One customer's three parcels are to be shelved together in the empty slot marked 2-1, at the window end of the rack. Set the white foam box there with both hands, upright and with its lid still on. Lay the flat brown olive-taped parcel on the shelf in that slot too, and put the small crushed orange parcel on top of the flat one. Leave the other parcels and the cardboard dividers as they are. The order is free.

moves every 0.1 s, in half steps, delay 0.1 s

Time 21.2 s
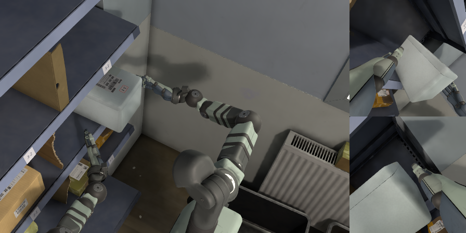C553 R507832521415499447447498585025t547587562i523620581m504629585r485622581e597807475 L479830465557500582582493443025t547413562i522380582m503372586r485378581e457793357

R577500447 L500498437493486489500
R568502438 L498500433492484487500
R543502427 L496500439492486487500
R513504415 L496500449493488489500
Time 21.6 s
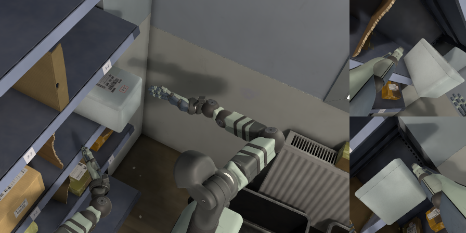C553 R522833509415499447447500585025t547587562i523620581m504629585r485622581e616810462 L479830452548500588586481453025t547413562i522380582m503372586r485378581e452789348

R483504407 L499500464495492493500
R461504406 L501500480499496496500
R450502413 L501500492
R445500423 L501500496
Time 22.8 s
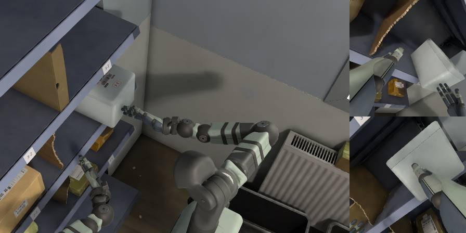C553 R495835487416501446446503584025t547587562i523620581m504629586r485622581e611808466 L478830446543500590588476458025t547413562i522380582m503372586r485378581e450787343

R458496533498500498500
R460496533499500496500
R462496531499500496500m499501499
R464496528
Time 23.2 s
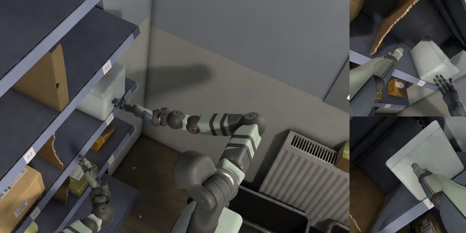C553 R486834495416503446446505584025t547587562i523620581m504628586r485622581e601806473 L478830446543500590588476458025t547413562i522380582m503372586r485378581e450787343

R473496519498500498500
R487498506m499501498
R510496485499500496500
R531494460497498494500
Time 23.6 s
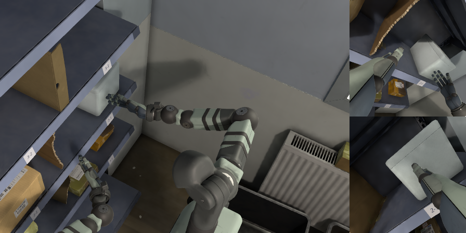C553 R481834498416503446446507584025t547587562i523620581m504629585r485622581e594804477 L478830446543500590588476458025t547413562i522380582m503372586r485378581e450787343

R542490437497496492500m500500501
R542490421497494492500
R534490426497494492500
R521492444497494492500m500499500
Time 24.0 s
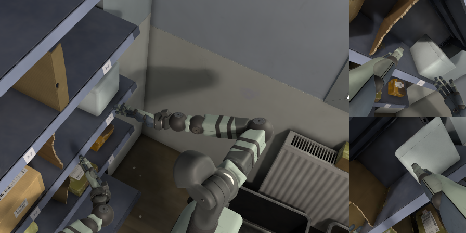C553 R490833484418507444445512582025t547587562i523620581m503630585r485622581e607808469 L478830446543500590588476458025t547413562i522380582m503372586r485378581e450787343

R510496467m500499500
hold
R501498496500498500500m500499500
Rm500499500
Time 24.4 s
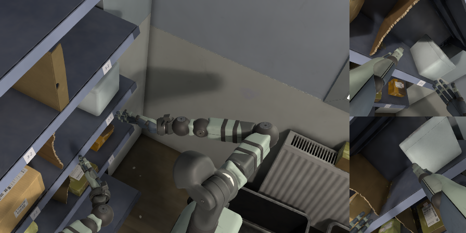C553 R492832479419509442444515581024t547587562i523620581m503627589r485622581e611809466 L478830446543500590588476458025t547413562i522380582m503372586r485378581e450787343

Rm500503496
R502498496
hold
R502500498
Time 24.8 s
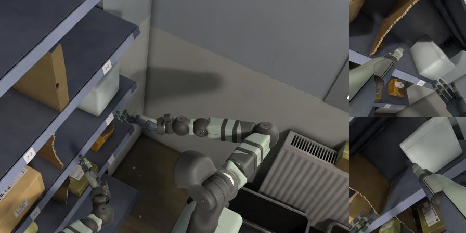C553 R492832479419509442443515581023t547587562i523620581m503626589r485622581e611809466 L478830446543500590588476458025t547413562i522380582m503372586r485378581e450787343

R502502500
Rm500499500
Rm500502497
Rm500499500
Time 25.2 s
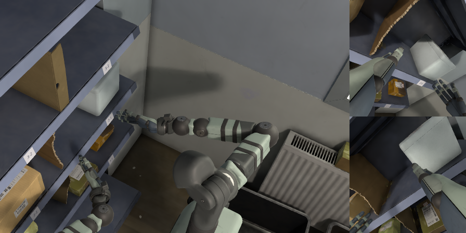C553 R492833479419509441443515581023t547587562i523620581m503625590r485622581e611809466 L478830446543500590588476458025t547413562i522380582m503372586r485378581e450787343

Rm500504495
R501500496 L501502496
R501508496e498508502 L502508498e500512500
R502516498e498520502 L502518498e500520500
R502524498e498528500 L501524496e500528500
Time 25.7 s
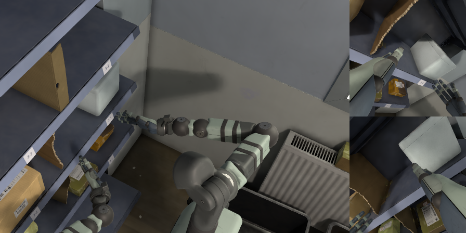C553 R492834479419509442443515581023t547587562i523620581m503626590r485622581e611810466 L478832446543500590588476458025t547413562i522380582m503372586r485378581e450788343

R501530496e498532502 L501530496e500532500
R501536496e498538502 L501538496e500540500
R501546496e498544502 L501546496e500546502
R500548498e496540503 L500550498e499550504
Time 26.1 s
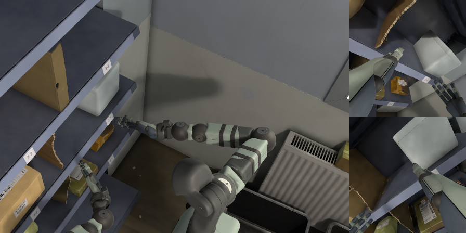C553 R492842479419509442443515581023t547587562i523620581m503626589r485622581e611817466 L478840446543500590588476458025t547413562i522380582m503372586r485378581e450795343

R502546498e496540503 L502548498e499548504
R502544498e498542502 L502544496e500544502
R501538496e498540502 L502540496e500542500
R501538496e498542502 L502540496e500542500
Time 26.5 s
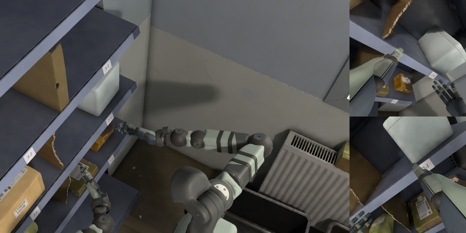C553 R492853479419509441443515581023t547587562i523620581m503626589r485622581e611826466 L478850446543500590588476458025t547413562i522380582m503372586r485378581e450806344

R501542496e498544502 L501542496e500544500
R500544498e498544502 L501544496e500544500
R500544498e498544502 L500544498e500546500
R502542498e498544502 L502542498e500544500
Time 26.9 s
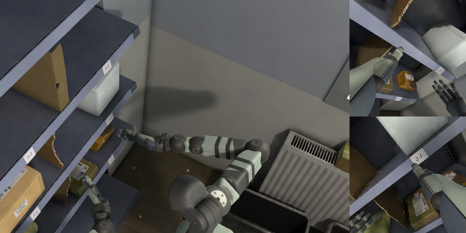C553 R492863479419509442443515581023t547587562i523620581m503626589r485622581e611836466 L478860446543500590588476458025t547413562i522380582m503372586r485378581e450815344

R502542496e498544502 L501542496e500544500
R501542496e498544502 L501544496e500546500
R501544496e498546502 L500544498e500546500
R500544498e498546502 L500544498e500546502
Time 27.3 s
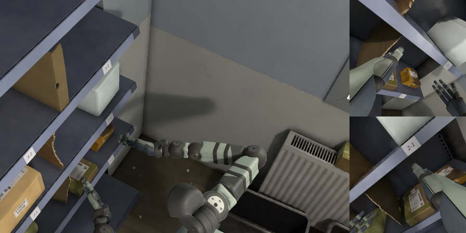C553 R492872479419509442443515581023t547587562i523620581m503626589r485622581e611846466 L478870446543500590588476458025t547413562i522380582m503372586r485378581e450825344

R502540498e498542502 L502540496e500542500
R502538498e498540502 L502542496e500542500
R501540496e498544502 L500542498e500544500
R501542496e498546502 L500542498e500544500
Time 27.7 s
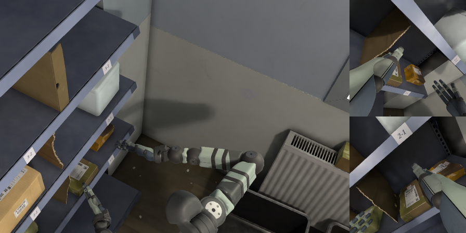C553 R492882479419509442443515581023t547587562i523620581m503626589r485622581e611855466 L478880446543500590588476458025t547413562i522380582m503372586r485378581e450835344

R500542498e498546502 L500542498e500544500
R500544498e498544502 L501544496e500546500
R500544498e498544502 L501544496e500546500
R502544498e498544502 L502544496e500546500
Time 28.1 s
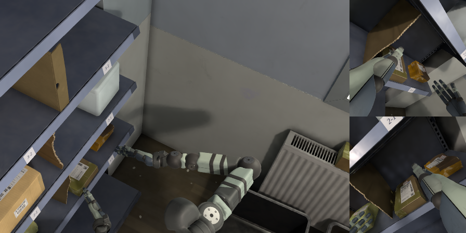C553 R492892479419509442443515581023t547587562i523620581m503626589r485622581e611866466 L478890446543500590588476458025t547413562i522380582m503372586r485378581e450845344

R502540498e500544500 L502542498e500544500
R500540498e498546500 L500542498e500544500
R501540496e498544502 L500540498e500542500
R500542498e498542502 L500542498e500544500
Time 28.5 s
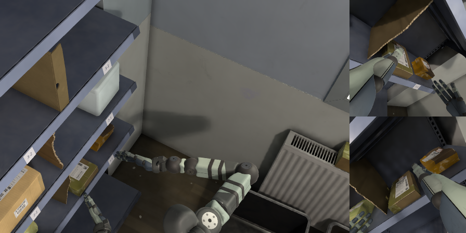C553 R492902479419509441443515581023t547587562i523620581m503626589r485622581e611876466 L478899446543500590588476458025t547413562i522380582m503372586r485378581e450855344

R500540498e498544502 L500540498e500542500
R500534498e500544500 L500534498e500538498
R502526496e502538498 L502526496e501530496
R502518496e500526500 L502518496e498522498
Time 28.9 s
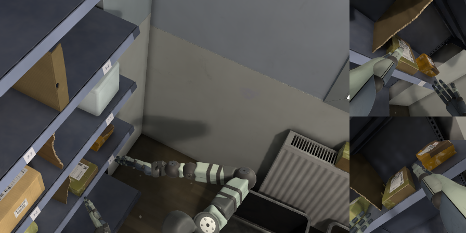C553 R492910479419509442443515581023t547587562i523620581m503626589r485622581e611885466 L478908446543500590588476458025t547413562i522380582m503372586r485378581e450864343

R500510498e498514502 L500510498e498514500
R500504498 L500506498
hold
L500500498
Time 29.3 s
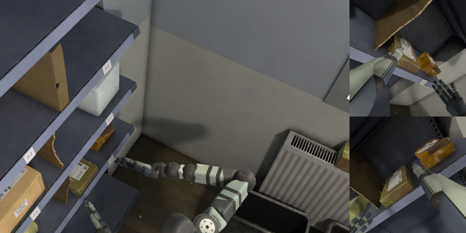C553 R492912479419509442443515581023t547587562i523620581m503626589r485622581e611889466 L478910446543500590588476458025t547413562i522380582m503372586r485378581e450867343

hold
R500498498
L500500498498498500500
R492498499498496500500 L492500501
R482498500494490497500 L483498508497496496500
R465500504493482495500 L466500516493494491500
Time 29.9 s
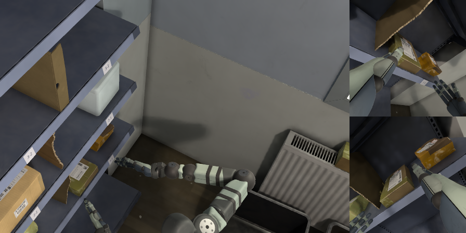C553 R491912479420508441442515580023t547587562i523620581m503626589r485622581e610889467 L477910446542501591588475459025t547413562i522380582m503372586r485378581e450867343

R453500506491478493500 L453500522493492491500
R444502509493480493500 L446502527493492491500
R442506513495486495500 L446506529495494493500
R446508515 L450508530
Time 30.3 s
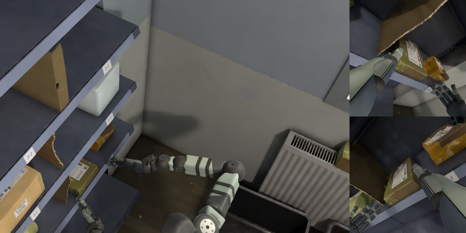C553 R482913481430508429432523570023t547587562i523620581m503626589r485622581e598885475 L468910451538503592588468465025t547413562i522380582m503372586r485378581e450866342

R450508516498498500500 L456508529
R461506507 L472508527
R472506495 L489506523
R484504486 L501500520
